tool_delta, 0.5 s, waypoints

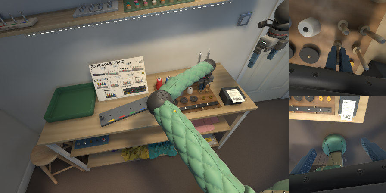R 499 431 553, 0 100 0, 92 0 40, 110. L 351 792 742, 0 100 0, 99 0 13, 9. Base. Camera 855, -8 75 66, 99 11 0

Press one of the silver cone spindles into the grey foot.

R500500500 L499493473500500500491 B500500500
